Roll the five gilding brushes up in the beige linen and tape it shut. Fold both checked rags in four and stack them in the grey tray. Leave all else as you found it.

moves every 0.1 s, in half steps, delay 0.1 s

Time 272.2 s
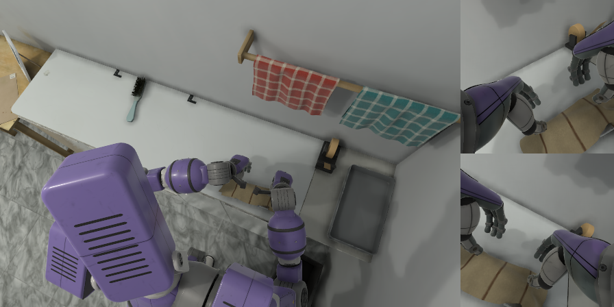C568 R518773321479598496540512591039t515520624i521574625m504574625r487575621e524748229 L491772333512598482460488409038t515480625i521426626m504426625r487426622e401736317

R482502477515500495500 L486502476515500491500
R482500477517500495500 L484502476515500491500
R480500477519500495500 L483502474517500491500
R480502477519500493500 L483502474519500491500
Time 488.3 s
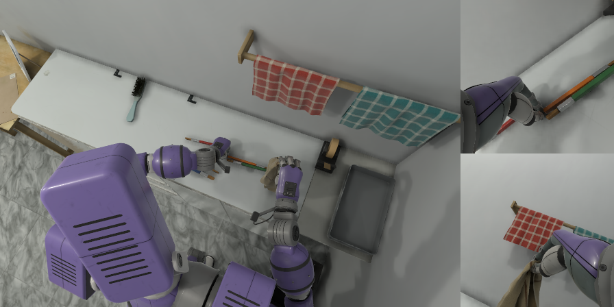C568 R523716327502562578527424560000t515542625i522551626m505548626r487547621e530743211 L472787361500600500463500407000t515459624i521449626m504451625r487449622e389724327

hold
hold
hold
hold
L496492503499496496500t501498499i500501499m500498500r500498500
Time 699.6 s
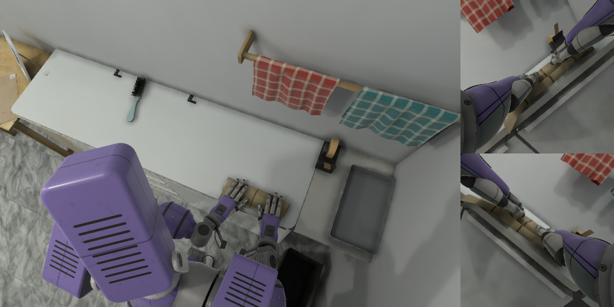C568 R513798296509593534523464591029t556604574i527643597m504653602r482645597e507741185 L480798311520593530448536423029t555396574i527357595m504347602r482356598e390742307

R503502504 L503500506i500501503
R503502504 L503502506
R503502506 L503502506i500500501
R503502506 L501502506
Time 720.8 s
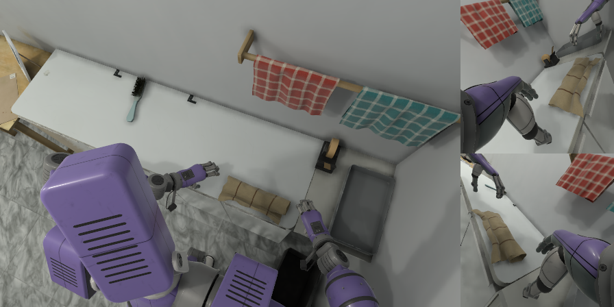C568 R543772292493595530480469593076t515502624i521590625m504596625r488596621e562689197 L456772330527595515418531453076t515497624i521408625m504404625r487403622e353704320

R487500508494516499500t500513500i500487500m500488500r500487500 L515502495497484507500t500486500i500511500m500512500r500511500
R487502506494516499500t500514500i500487500m500488500r500488500 L514502498497484505500t500486500i500512500m500512500r500512500
R485502507492516501500t500512500i500488500m500488500r500488500 L513502496495484505500t500489500i500512500m500512500r500512500
R487502508492514501500t500509500i500490500m500488500r500488500 L513502496495486507500t500491500i500512500m500512500r500512500
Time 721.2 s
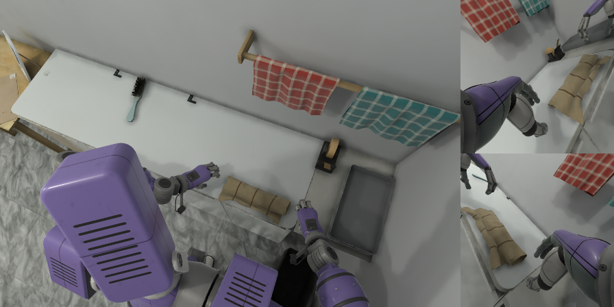C568 R540773293497597525493475597041t515520624i521572625m504579625r488578621e559696195 L459773329521597514424525440040t515479624i521425626m504422625r487420622e360708324

R487502508494514499500t500508500i500496500m500488500r500488500 L515502495495486507500t500493500i500505500m500512500r500512500
R487504506494516499500t500502500i500497500m500493500r500495500 L513502496495484507500t500499500i500505500m500505500r500507500
R487504506492516499500t500503500m500495500r500496500 L513502496497484507500t500498500m500505500r500506500
R489502508492516499500m500499500 L513502496497484505500i500503499m501500500r500504500
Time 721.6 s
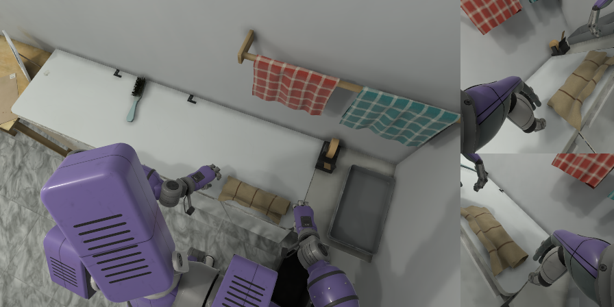C568 R537774295500598519504481598026t515526624i521566625m504568625r488568621e557704194 L462773328514598513430519431027t515474624i521433626m504432625r487431622e367712326

R489502508494516499500t500507498i500496499m500499499 L511502496495484505500t500493499i500505499m500502500
R487502506494516499500t500501500i500499500m500499500 L513504496495484507500t499500500i500501500m500500501e536514510
R487504506492514499500t500505499i500498500m500498500 L513504496495486507500t500496499i500503500m500502500e538514510
R485506509492514501500t500498501i500502501m500499501 L515506495495484505500t500502501i500498501m500501500e538516508
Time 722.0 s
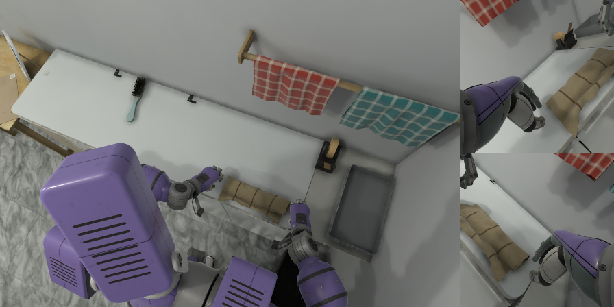C568 R535774296502599515515485598021t515529624i521564625m504567625r488566621e554710195 L464774327509599511437514424021t515471624i521436625m504433626r487434622e372715327

R483508509492516503500 L517510493494484503500
R481510509492516503500 L519510493492486503500i500498500
R481512509492514501500 L519512493493486505500t500501500
R483512509492514501500 L519512493495486505500
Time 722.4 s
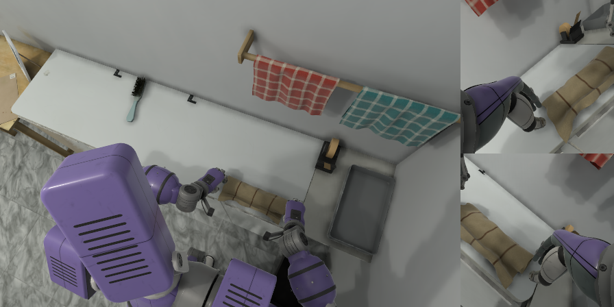C568 R531776297501600508526492596022t515528624i521565626m504566626r488566621e549720198 L468776326505600506446508416023t515472625i521435625m504434625r487434622e380719328

R485512509492514501500 L517512495493484505500
R489512506492514501500 L513512496493484505500
R491512506492514503500 L510512496494486503500
R490516504494510503500 L508514497496490503500
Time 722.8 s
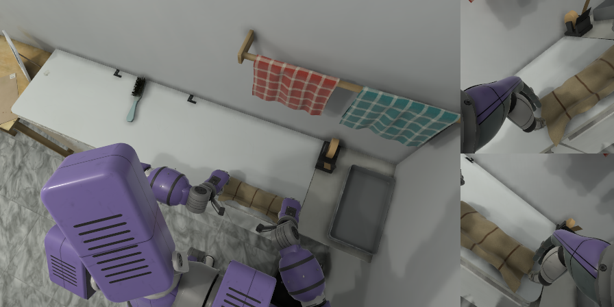C568 R528779299501600502537498593022t515528624i521565626m504566626r488566621e544729203 L471779324501600502456502410023t515472625i521434625m504434625r487434622e388723327

R492518503498506500500 L506518497498494502500
R496516503e495508505 L506518497
R498514500e498502502 L502514500
R500508500e498500500
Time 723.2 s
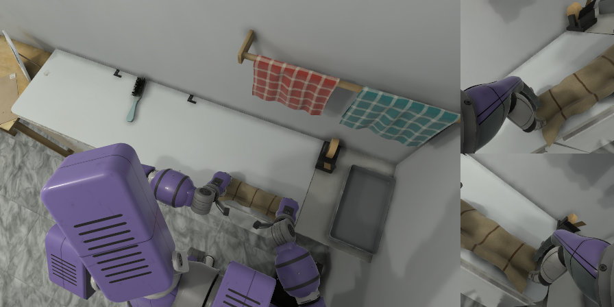C568 R527783299500600500541500591022t515528624i521565626m504566626r488566621e541733205 L472783324500600500460500408023t515472625i521434625m504434625r487434622e391726326

L500502500
hold
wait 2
R500502500 L500502500
R500504500 L500504500
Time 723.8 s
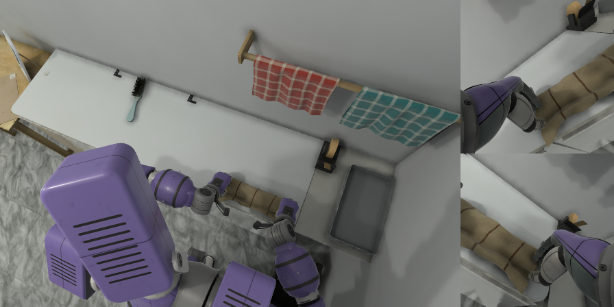C568 R527783299500600500540500591022t515528624i521565626m504566626r488566621e541733205 L472783324500600500460500409023t515472625i521434625m504434625r487434622e391726325

R500506500 L500506500
R500506500 L500506500
R500506500 L500506500
R500506500 L500504500
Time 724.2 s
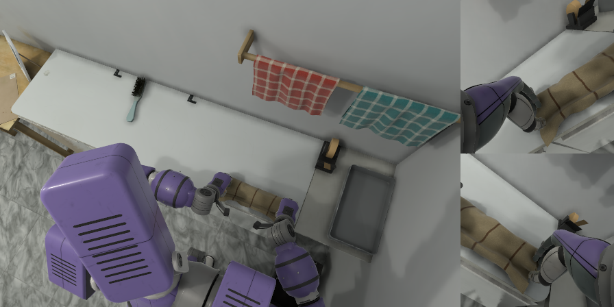C568 R527784299500600500540500591022t515528624i521565626m504566626r488566621e541733205 L472784324500600500460500409023t515472625i521434625m504434625r487434622e391727325

R500506500 L500504500
R500506500 L500506500
hold
Ri500501500
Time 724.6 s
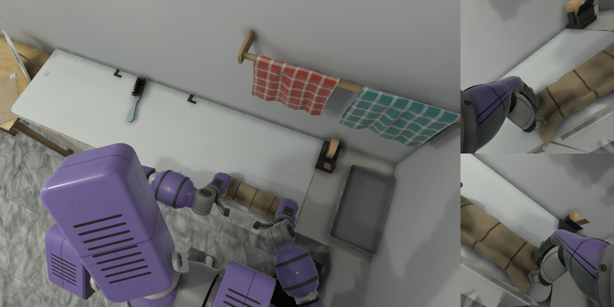C568 R527785299500600500540500591022t515528624i521565626m504566626r488566621e540733205 L472785324500600500460500409023t515472625i521434625m504434625r487434622e391727325

hold
hold
hold
hold
Ri499500499
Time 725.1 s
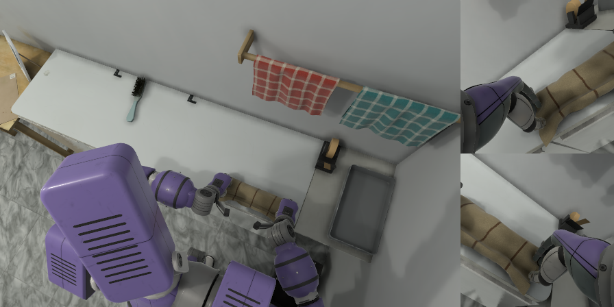C568 R527786299500600500540500591023t515528624i521566626m504566626r488566621e540733205 L472786324500600500460500409023t515472625i521434625m504434625r487434622e391727325

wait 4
Ri501500501
hold
hold
hold
R498502500 L500502500
R496504501 L500504500
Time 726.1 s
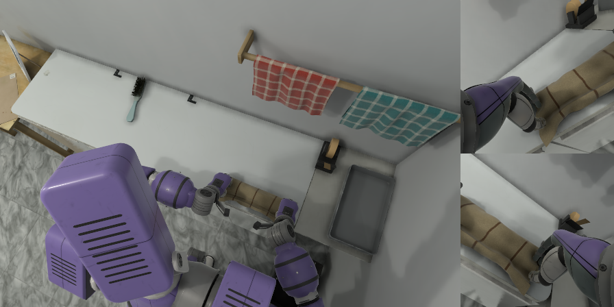C568 R527786299500600500540500591023t515528624i521566626m504566626r488566621e540733205 L472786324500600500460500409023t515472625i521434625m504434625r487434622e391727325

R496506503 L500504500
L500504500
R498502500
Ri500499500
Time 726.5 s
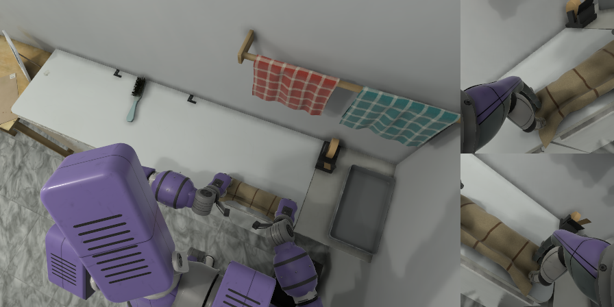C568 R526786300500600500540500591023t515528624i521566626m504566626r488566621e540734205 L472787324500600500460500408023t515472625i521434625m504434625r487434622e391727325

R500502500
hold
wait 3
Ri500501500 L500502500
R500502500
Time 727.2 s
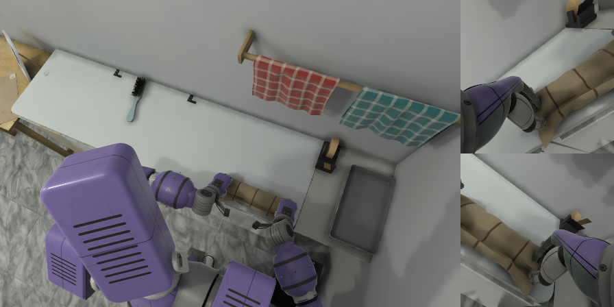C568 R526787300500600500540500591022t515528624i521565626m504566626r488566621e539734205 L472787324500600500460500409023t515472625i521434625m504434625r487434622e391727324

R500504500 L500504500
R500506500 L500504500
L500504500
R500504500 L500504500
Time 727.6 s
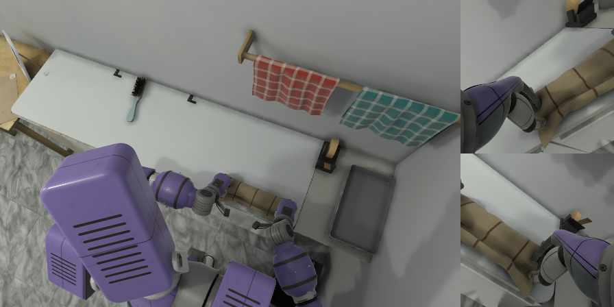C568 R526787300500600500540500591023t515528624i521566625m504566626r488566621e539734205 L472787324500600500460500409023t515472625i521435625m504434625r487434622e391728324

L500504500
R500504498i499501500
hold
hold
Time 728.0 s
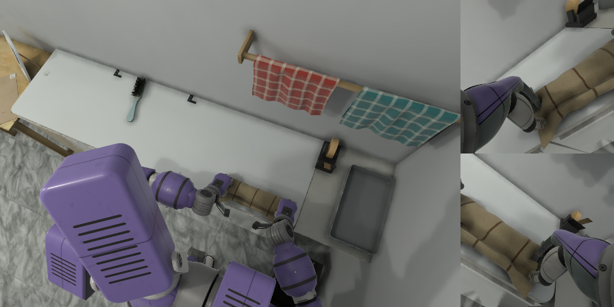C568 R526787300500600501540499591023t515528624i521566625m504566626r488566621e539734205 L472787324500600501460501409023t515472625i521435625m504434625r487434622e391728324

Li501499501
hold
Rt500504500i501497500m500496500r500497500 Lt500496500i500502501m500503500r500504500
Rt500505500i501496500m500494500r500495500 Lt500494500i500505500m500505500r500505500
Rt500505500i500496500 Li500506500m500505500r500506500
Rt500505500i500496500m500494499r500495500 Lt500495500i500507500m500505500r500506500
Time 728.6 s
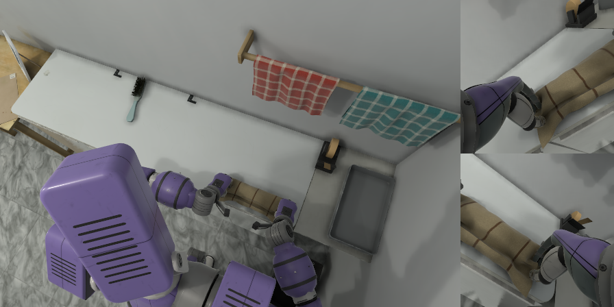C568 R526787300500600501540499591016t515532624i521563625m504562626r488563621e539734205 L472787324500600501460501408015t515468625i521438626m504438625r487438622e391728324

R500504500t500505500i500496500m500494500r500495500 Lt500495500i500506500m500505500r500506500
Rt500505500i500496500m500495500r500495500 Lt500495500i500507500m500505500r500506500
Rt500505500i500496500m500495500r500495500 Lt500494500i500507500m500505500r500506500
Rt500505500i500496500m500494500r500495500 Lt500493500i500504499m500505500r500506500
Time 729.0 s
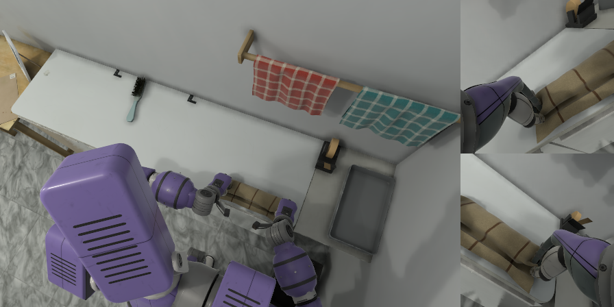C568 R526787300500600501540499591003t515538625i521558625m504555626r488556622e539734205 L472787324500600501460501408004t515464625i521444627m504444626r487446622e391728324

Rt500505500i500496500m500494500r500495500 L500504498t500493500m500506500r500506500
Rt500506500i500495500m500494500r500495500 L500502500t501492499m500506500r500505500
Rt500506499i500495500m500495499r500495500 Lt501492499i499501499m500506499
R500504498t500507499i500494499r500495500 Lt501492497i499506498m500503498
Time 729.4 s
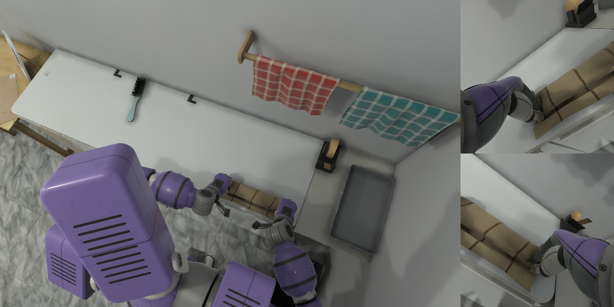C568 R526787300500600501540499591000t515541626i521555626m504549626r488550622e539734205 L472787324500600500460500409000t514460626i521445626m504448627r487453622e391728324

Rt500502499i500494499 L498504500t502485495i499511497m500506497
Rt500508497i499494498m500497499 Lt502479493i499514496m501507496
R500504498t501514495i499491497m500496498
Rt502519493i499490495m501495497 Lm501507497
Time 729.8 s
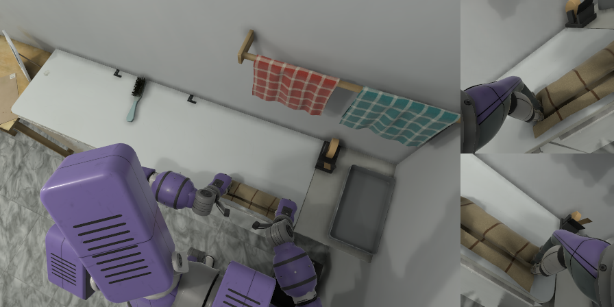C568 R526787300500600501540499591000t515541625i521553626m504547625r488547622e539734205 L472787324500600501460501409000t514460626i521447626m504449626r487453622e391728324

Ri499489496 Lt502479493
Li499513495m500508496
Rm500498499
hold
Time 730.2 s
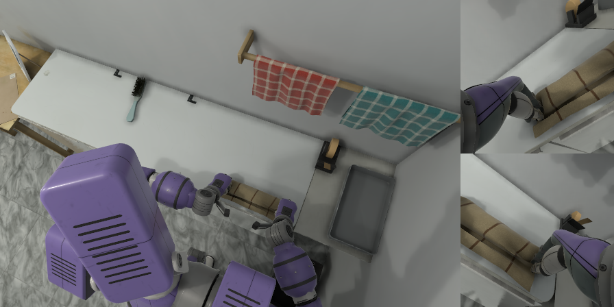C568 R526787300500600501540499591000t515542625i521554627m505544624r488547622e539734205 L472787324500600500460500409000t515459626i522447626m503449627r487453622e391728324

L500502500
hold
L500504502t502479493
hold
hold
L498504500
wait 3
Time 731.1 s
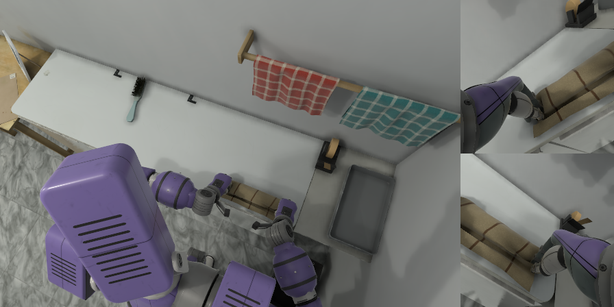C568 R526787300500600501540499591000t515542625i521554627m504544624r488547622e539734205 L472787324500600500460500409000t515458626i522447626m503449626r487453622e391728324

R502502500 L498500500500500500500
R502498500500500498500 L498496500502500500500
R502492500502502498500 L500492502
R500488502504502497500 L500488502504500497500
R500486502508500497500 L500484502508500497500
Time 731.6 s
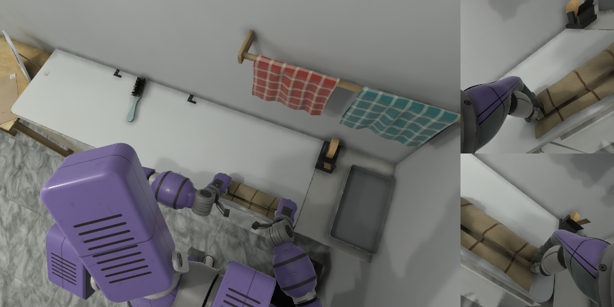C568 R526786300501600502541498591000t515542625i521554627m504544624r488547622e539734205 L472786324501600502460502409000t515458626i522447626m503449626r487453622e390728324

R500486502510500496500 L500486500510500496500
R502486502510500496500 L500486502509500494500
R502488502509500494500 L501488504510500496500
R501488504511500494500 L501488504510500496500
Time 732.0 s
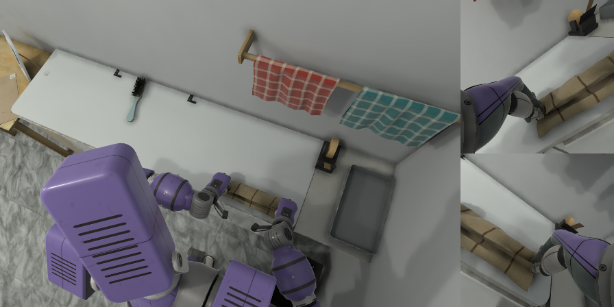C568 R527782301505599509541490591000t515542625i521554627m504544624r488547622e538734202 L473782325504599509460510409000t515458626i522447626m503449626r487453622e390728324

R501488504510500496500 L503488504510500496500
R503490504508500497500 L501490504508500497500m502507497
R503492504 L502492502506500497500
R500496502502500500500
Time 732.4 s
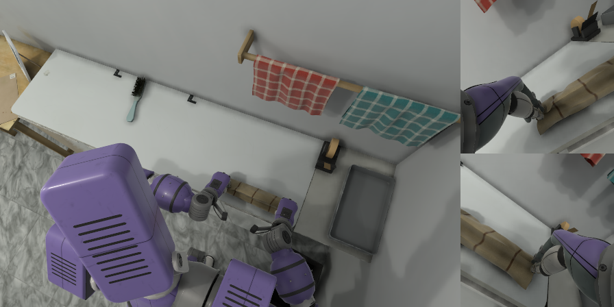C568 R527780302507599515540484590000t515542625i521554627m504544624r488547622e538734200 L473780326507599515460517410000t515458626i522447626m504449627r487453622e389728324

hold
hold
hold
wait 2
R500500500502500500500 L500498502502500500500
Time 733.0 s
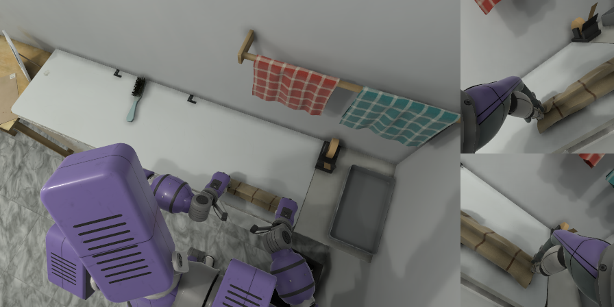C568 R527780302507599515540483590000t515542625i521554627m504544624r488547622e538734200 L473780326507599515460517410000t515458626i522447626m504449627r487453622e390728324

R500496500506500497500 L500496502504500499500
R500494502508500497500 L500494502508500497500
R501492504510498496500 L501494504509500494500
R503494504511498496500 L501494506510500496500
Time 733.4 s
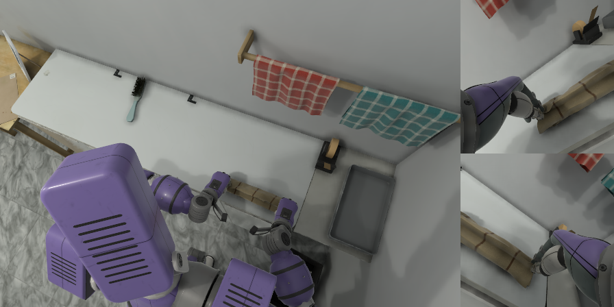C568 R527779302509598519540479589000t515542625i521554627m504544624r488547622e537734199 L473779326509598519461521411000t515458626i522447626m504449627r487453622e390728324

R503494506511500494500 L503494506511500496500e503498504
R503496506509500494500 L503496506511500496500
R503496506510500496500 L503496508511500496500
R503496508511500496500 L503496508510500496500
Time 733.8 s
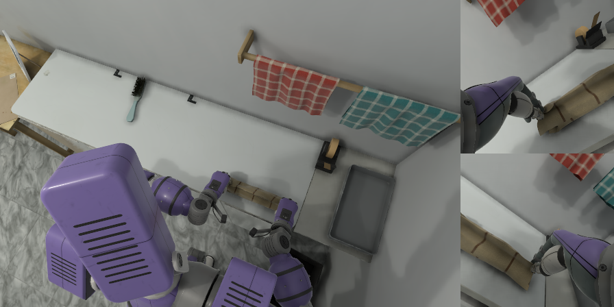C568 R528777304512595528538469587000t515542625i521554627m504544624r488547622e534734196 L474777328512595528461531413000t515458626i522447626m504449627r487453622e390728324

R503496508511500494500 L503496508509500494500
R503496508509500494500 L503498508509500494500
R503498508510500496500 L501498508510500496500
R503500508508500497500t501517494 L503498506508500497500
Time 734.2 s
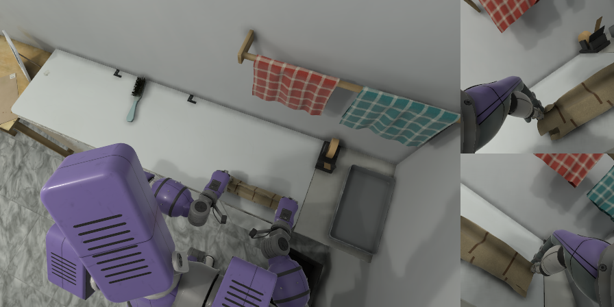C568 R529777306516592535537461584000t515542625i521554627m504544624r488547622e531736195 L475777330515592535462538416000t515458626i522447626m504449627r487453622e390729323

R503500506506500497500 L503500504506500497500
hold
L500500502
hold
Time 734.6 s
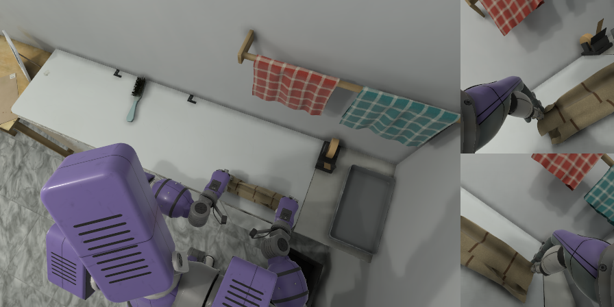C568 R529776307517591538537459583000t515543625i521554627m504544624r488547622e530736195 L475776331517591537463541417000t515458626i522447626m504449627r487453622e390729323

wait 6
R499498496 L497500496
R497498492 L497498492
R496498489 L494498489
R494498487500502502500 L493498485
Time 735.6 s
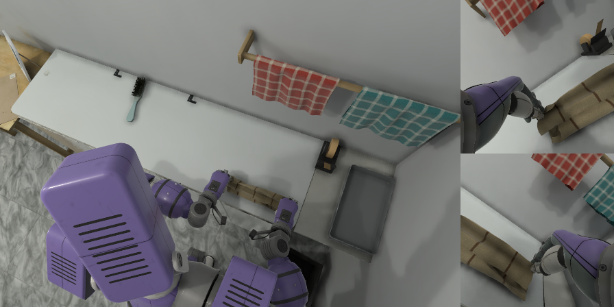C568 R529776305517591537537459584000t515543625i521554627m504544624r488547622e530736193 L475776330517591537463541417000t515458626i522447626m504449627r487453622e389729322

R493498485e502492489 L493500483
R493500485e504490489 L493500483
R493502485e498492486 L493502485
R493502483e493494485 L493502485
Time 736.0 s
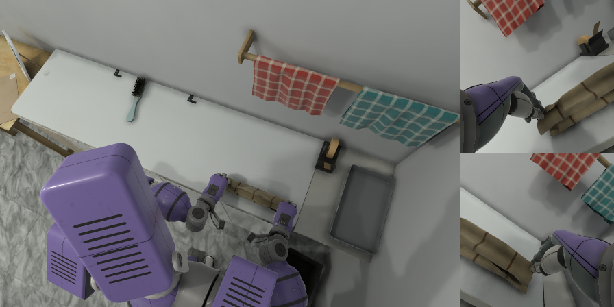C568 R527776302516591537538459583000t515543625i521554627m504545624r488547622e529734191 L473776326517591537463541417000t515458626i522447626m504449627r487453622e389731321

R493504483e493496485 L493504483
R493506485e491496485 L493506483
R494508487e490496488 L493508485
R495510485e490496488 L494510487
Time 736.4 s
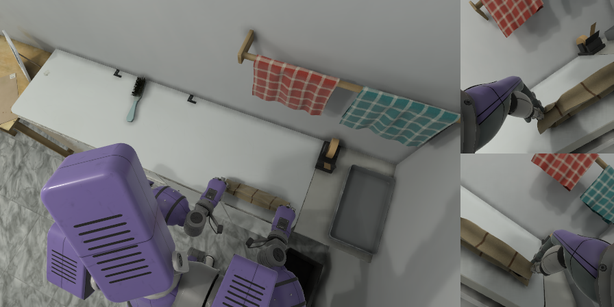C568 R526777299516591538538459583000t515543625i521554627m504545624r488547622e528733187 L472777323517591537463541417000t515458626i522447626m504449627r487453622e388732320

R495512485e490498488 L494512487
R496512489e490500490 L496512489
R496514490e490500492 L496512490
R497516492e489500494 L497514492
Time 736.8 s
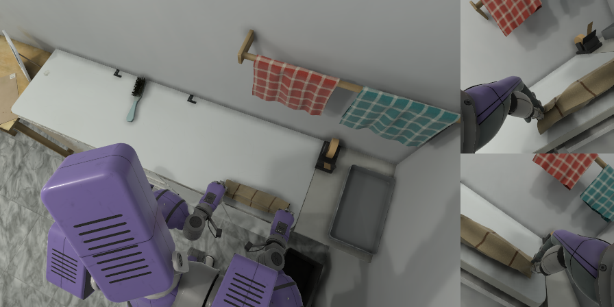C568 R525780296516591537538459583000t515543625i521554627m504545624r488547622e525733185 L471780320517591537463541417000t515458626i522447626m504449627r487453622e388734318

R497516494e489502496 L499516496
R499516496e491504497 L500518498
R500514498e494504499 L500516498
R500508500e494504501 L500510498
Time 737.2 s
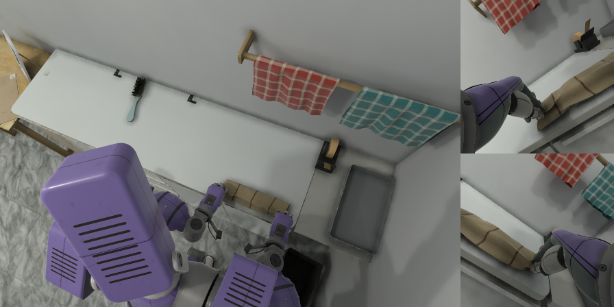C568 R525783295516591537538459583000t515543625i521554627m504544624r488547622e524733184 L470783319517591537463541417000t515458626i522447626m504449627r487453622e388734317

R500506502e496502501
Re500500502
R500500500
hold
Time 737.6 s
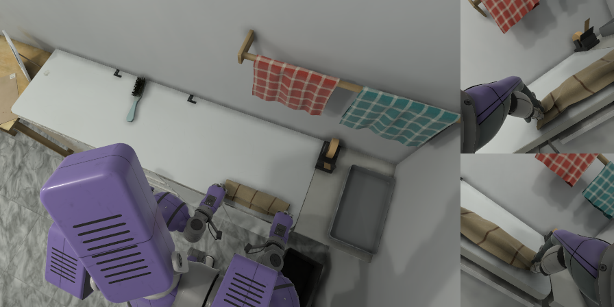C568 R525784295516591537538459583000t515543625i521554627m504545624r488547622e523734184 L470784319517591537463541417000t515458626i522447626m504449627r487453622e388735317

hold
hold
hold
hold
Rt501514495i499491496m500500499r499502500 Lt501483494i498510496m500505497r500498500
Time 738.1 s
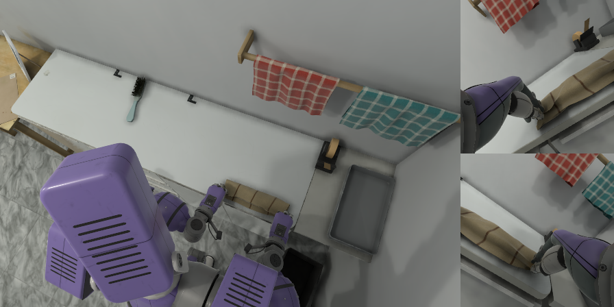C568 R525784295516591537538459583000t515543625i521554627m504544624r488547622e523734184 L470784319517591537463541417000t515458626i522447626m504449627r487453622e388735317

R500498498t500503498i499499498m499508501r499508500 L498498500t500495497i498502498m500498498r500492500
R499498496498498500500t500492499i500508500m500514501r500512500 L498498498t500507498i499493499m500490499r500488500
R499498496t500487500i500507499m500511501 Lt500511498i499488500m500489499r500486500
R500498498t500486500i500506499m500511501r500509500 L500500498498500502500t500512499i500491499m500489500r500491500
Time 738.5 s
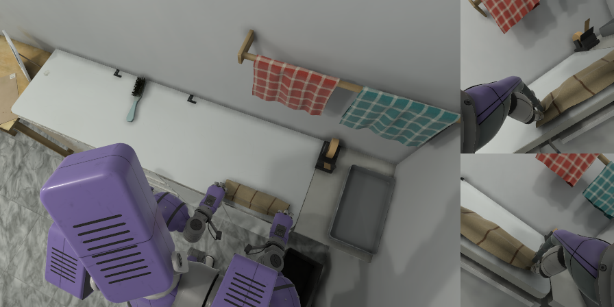C568 R524784294516592537537460584001t515540624i521559626m504554625r487556622e524733184 L470784319517591537463541417002t515460624i521444625m504443625r487444622e388734317

Rt500493500r500506500 L498498498t500507500i500496500m500495500
Ri500501500 L500498498500500500500m500499501
Rt500501500m500502500 L500500500i500501500m500501500
hold
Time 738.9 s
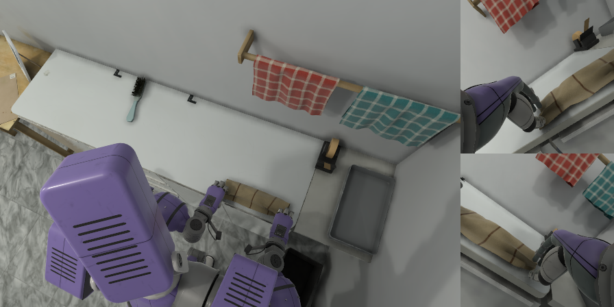C568 R524784294516592537537460584017t515530624i521563625m504562625r487563622e524733184 L470783319516592537463540416018t515470624i521437625m504437626r487437622e388735317

hold
R505494495504500499500 L494496499502502498500t500499500
R508488488508498499500 L487490498505502493500e485492507
R503484481513496502500 L484484491508504488500
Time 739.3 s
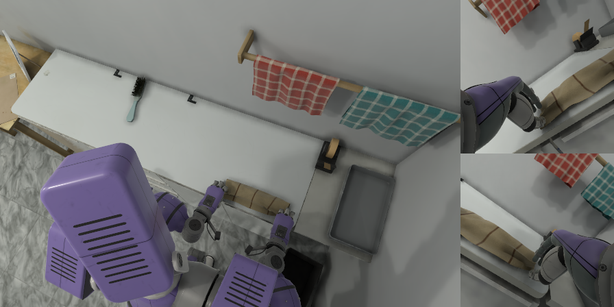C568 R525782293516591539536457583017t515531624i521563625m504563625r487563622e524731182 L469782319518591538463542417017t515469624i521437625m504437625r487437622e387734317

R497480480515496504500 L487480484508504486500
R496486487510498500500 L494486487505502491500
R499496496504500499500 L497496494
L500500500
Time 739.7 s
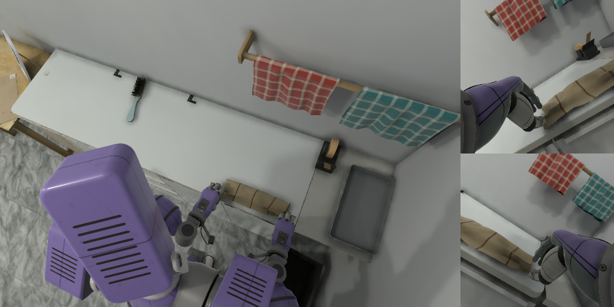C568 R525779291515588546535452580017t515531624i521563625m504563625r487563622e520729177 L467779316525588541464548420017t515469624i521437625m504437625r487437622e384734317

R500500500
R498498498t500497500i500503500m500503500r500503500 L502498498502500498500t500504500i500496500m500496500r500496500
R488492490506498501500t500491500i500508500m500508500r500509500 L502492486503502493500t500509500i500491500m500491500r500490500
R477486486515496504500t500486500i500513500m500513500r500514500 L503488473506506489500t500514500i500486500m500486500r500486500
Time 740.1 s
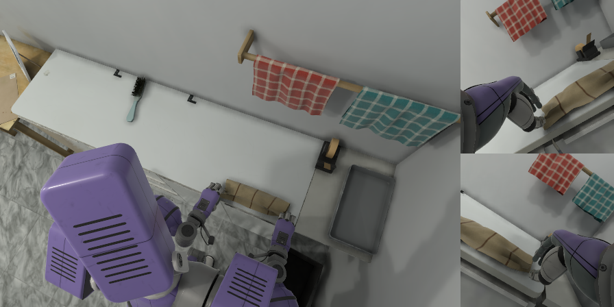C568 R524779290514587548535451580023t515528624i521566625m504566625r487567622e518729175 L467779315527587542465549420024t515472624i521434625m504433625r487433622e384734316

R470486489517494503500t500486500i500513500m500513500r500512500 L509486470510506486500t500513500i500487500m500487500r501489500
R467492496517494503500r500508500 L517492471510506486500r500492500
R466500504515494504500 L527500479508506486500e523514492
R466506512513496502500 L531504482506504489500e529514493
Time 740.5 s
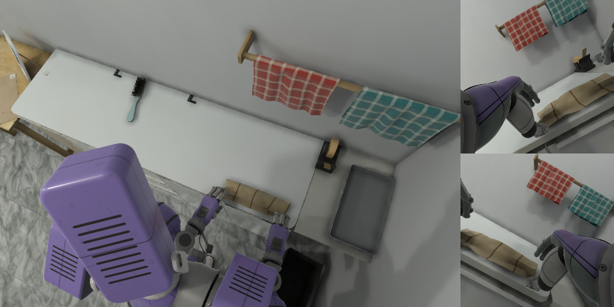C568 R518776289510581558533443575048t515515624i521579625m504579625r487579622e506729172 L471777310536581546466557425049t515485624i521421625m504421625r487421622e385736313

R466508514512496500500 L534508484507504491500e531516489
R468510514514496500500 L532510484508504490500e528514487
R474516517512496500500 L529516491508504490500
R481522521508496501500 L526522499507504493500
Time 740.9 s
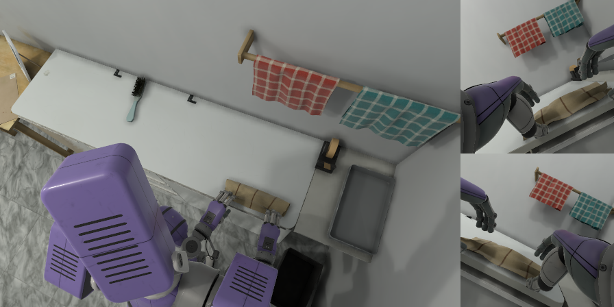C568 R510778292508575565531436570050t515514624i521579625m504579625r487580622e483734175 L478778306544575549469564430050t515485624i521421625m504420625r487420622e391740311

R491520520506498501500 L519522507503504495500
R500514514504498501500 L512514510502502498500
R501508508 L505508507
hold
